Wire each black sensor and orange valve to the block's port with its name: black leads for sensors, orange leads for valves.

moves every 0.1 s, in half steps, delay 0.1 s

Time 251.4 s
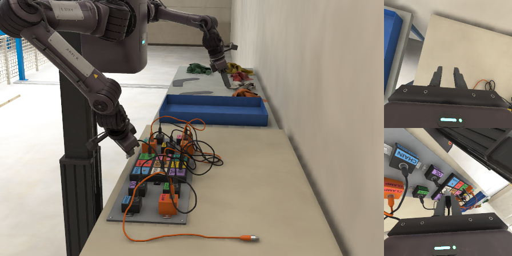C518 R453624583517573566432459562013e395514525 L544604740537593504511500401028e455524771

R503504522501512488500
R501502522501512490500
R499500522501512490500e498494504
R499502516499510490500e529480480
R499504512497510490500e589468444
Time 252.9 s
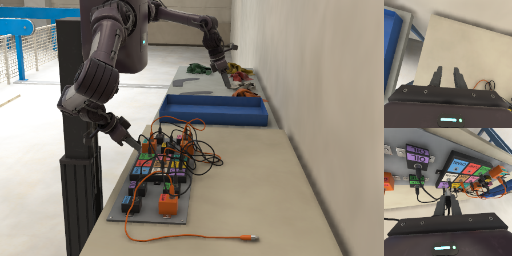C518 R458629609562570535463487592013e442558518 L544604740537593504511500401028e454524771

R504514536488520499500e449584557
R502522540488520499500e418568561
R505544552484520501500e401568582
R505558554484518503500e409558590
R504556536492510504500e444530560
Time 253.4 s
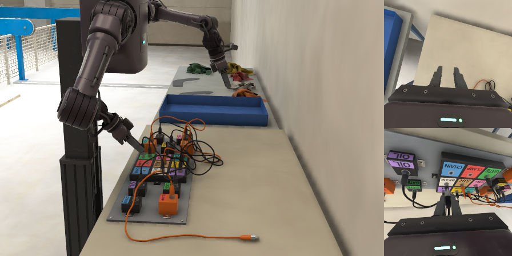C518 R460640622566574514480500598013e421578539 L544604740537593504511500401028e454524771

R503546514e473508524
R502532500500500500500e486500505
R500520496e490498503
R496514498e490496503
R496508500e490496501
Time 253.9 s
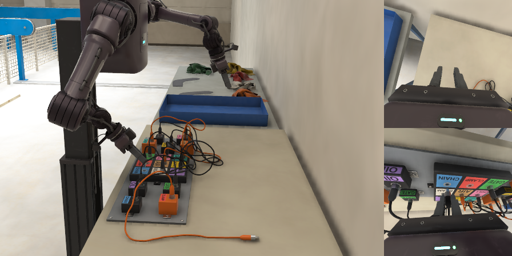C518 R460647622566574513480500598013e416579542 L544604740537593504511500401028e455524771

R498504500
hold
hold
hold
hold
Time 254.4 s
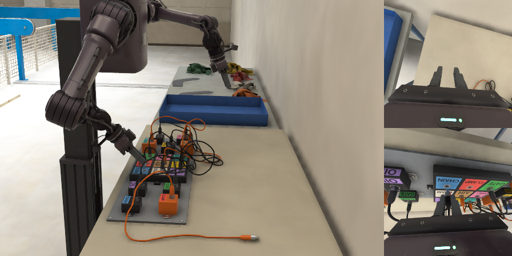C518 R460648622566574513480500598013e415579542 L544604740537593504511500401028e455524771

R496506498
R496512496e492496498
R498512496502500500500e486494499
R498512496502500498500e488494501
R498512498502500496500e494500502
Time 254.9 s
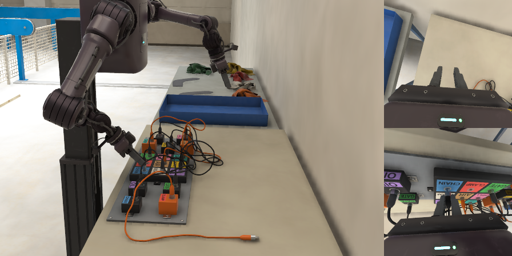C518 R460651622566573514480499598013e413578542 L544604740537593504511500401028e455524771

R498514498502500496500
R498518498
R500520498
R502524498
R502528498498498502500
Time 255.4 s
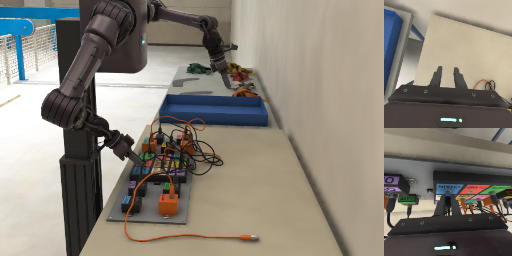C518 R460653622569571514481499598013e413578543 L544604740537593504511500401028e455524771

R502524498
R500518498
R500506498499498510500
R498496498497498512500
R498494498498500508500
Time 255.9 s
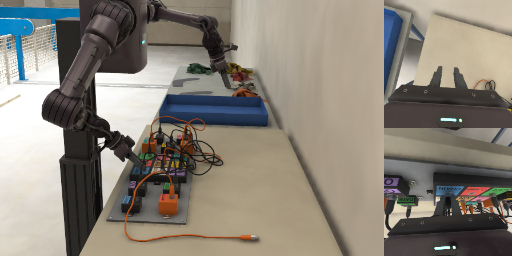C518 R460653622566574514480500598013e413578543 L544604740537593504511500401028e455524771

hold
hold
hold
hold
hold
R498494498500500500515
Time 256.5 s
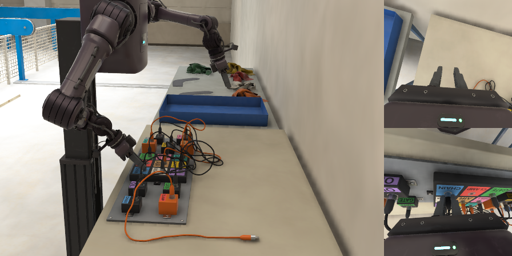C518 R460653622565575514480499598013e413578543 L544604740537593504511500401028e455524771

hold
hold
hold
hold
hold
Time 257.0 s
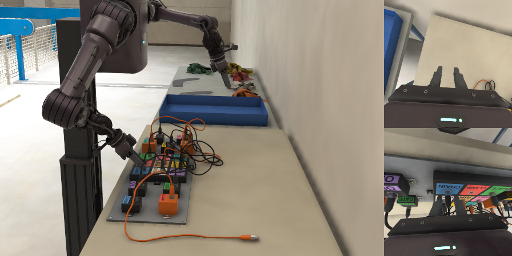C518 R460652622565575514480499598028e413578543 L544604740537593504511500401028e455524771

hold
hold
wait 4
R478474493e476482496
R461444486e449460487
R470420474e444442473
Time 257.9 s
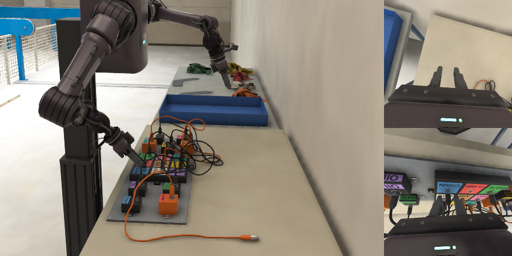C518 R456647621565575514480499598028e408574541 L544604740537593504511500401028e455524771

R493410458500500498504e465434458
R524420436498498498500
R553438417494494496500
R568456406482482495500
R574470403467468492500
